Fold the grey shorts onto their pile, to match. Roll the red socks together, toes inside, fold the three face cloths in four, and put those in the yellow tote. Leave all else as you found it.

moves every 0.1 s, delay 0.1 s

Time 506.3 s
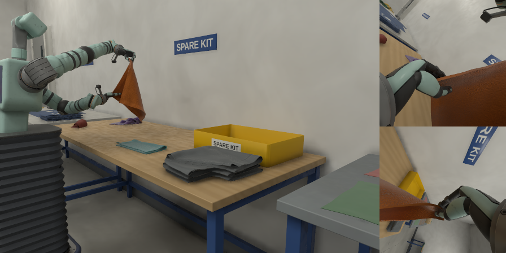C509 R412464666532555423595485528000t513532605i519542606m503537605e359459622 L389513674589488543543500410020t513476604i517444605m504444605e302533674

hold
hold
hold
hold
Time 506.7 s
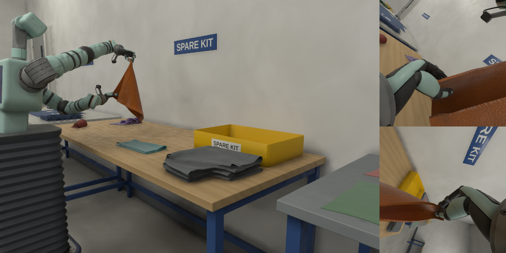C509 R412464666532555423595485528000t513532605i519542606m503537605e359459622 L389513674589488543543500410025t512479605i517442606m504441605e302534674

hold
hold
hold
hold
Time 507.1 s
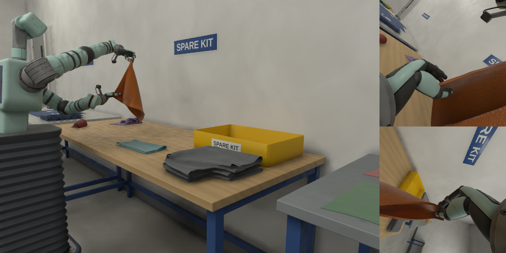C509 R412464666532555423595485528000t513532605i519542606m503537605e359459622 L389513674589488543543500410025t512480605i517442606m504441605e302534674

hold
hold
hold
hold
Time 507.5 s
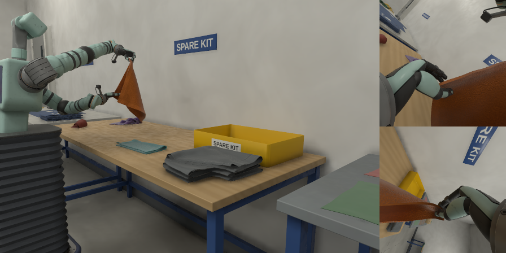C509 R412464666532555423595485528000t513532605i519542606m503537605e359459622 L389513674589488543543500410025t512480605i517442606m504441605e302534674

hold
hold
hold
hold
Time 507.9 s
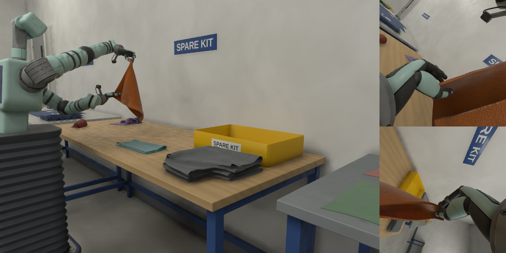C509 R412464666532555423595485528000t513532605i519542606m503537605e359459622 L389513674589488543543500410025t512480605i517442606m504441605e302534674

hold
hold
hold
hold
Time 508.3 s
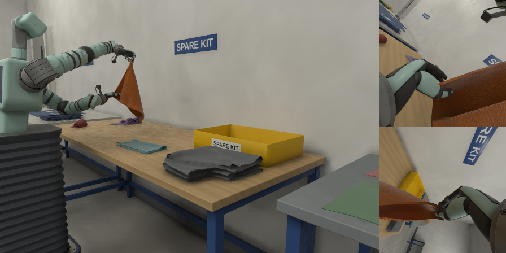C509 R412464666532555423595485528000t513532605i519542606m503537605e359459622 L389513674589488543543500410025t512480605i517442606m504441605e302534674

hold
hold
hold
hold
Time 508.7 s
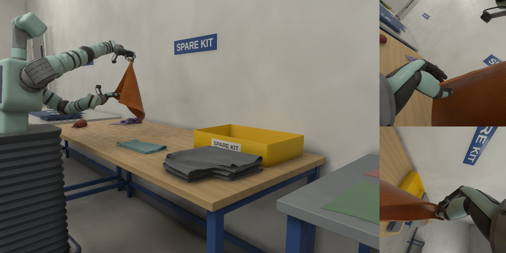C509 R412464666532555423595485528000t513532605i519542606m503537605e359459622 L389513674589488543543500410025t512480605i517442606m504441605e302534674

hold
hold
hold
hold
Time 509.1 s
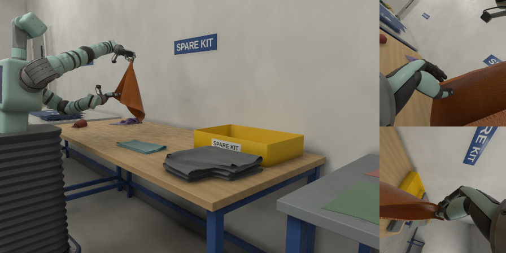C509 R412464666532555423595485528000t513532605i519542606m503537605e359459622 L389513674589488543543500410025t512480605i517442606m504441605e302534674

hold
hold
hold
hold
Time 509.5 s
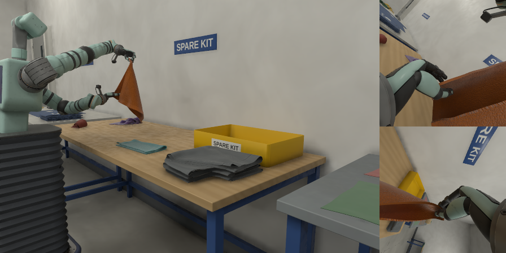C509 R412464666532555423595485528000t513532605i519542606m503537605e359459622 L389513674589488543543500410025t512480605i517442606m504441605e302534674

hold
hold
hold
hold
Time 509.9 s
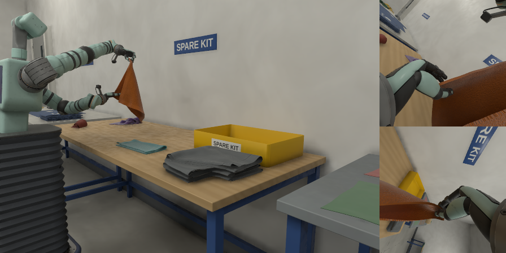C509 R412464666532555423595485528000t513532605i519542606m503537605e359459622 L389513674589488543543500410025t512480605i517442606m504441605e302534674

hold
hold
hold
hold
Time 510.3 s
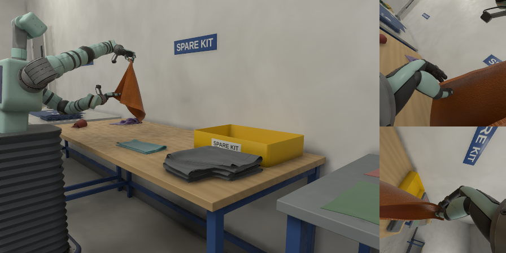C509 R412464666532555423595485528000t513532605i519542606m503537605e359459622 L389513674589488543543500410025t512480605i517442606m504441605e302534674

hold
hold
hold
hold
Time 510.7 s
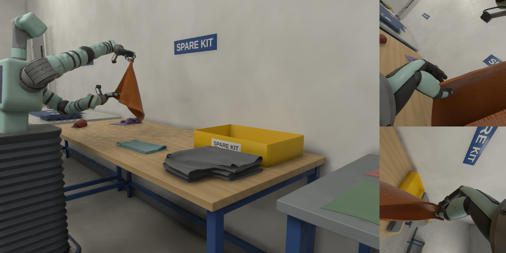C509 R412464666532555423595485528000t513532605i519542606m503537605e359459622 L389513674589488543543500410025t512480605i517442606m504441605e302534674

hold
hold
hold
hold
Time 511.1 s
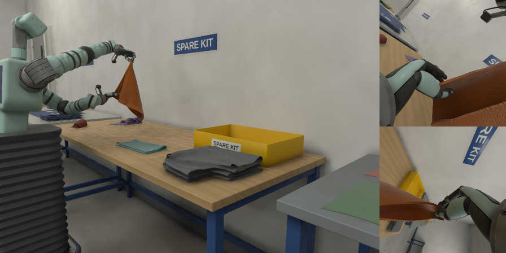C509 R412464666532555423595485528000t513532605i519542606m503537605e359459622 L389513674589488543543500410025t512480605i517442606m504441605e302534674

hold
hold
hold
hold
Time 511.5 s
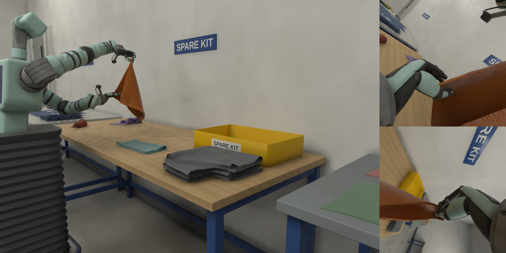C509 R412464666532555423595485528000t513532605i519542606m503537605e359459622 L389513674589488543543500410025t512480605i517442606m504441605e302534674

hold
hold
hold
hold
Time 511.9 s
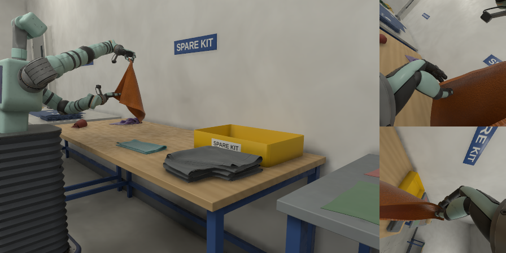C509 R412464666532555423595485528000t513532605i519542606m503537605e359459622 L389513674589488543543500410025t512480605i517442606m504441605e302534674

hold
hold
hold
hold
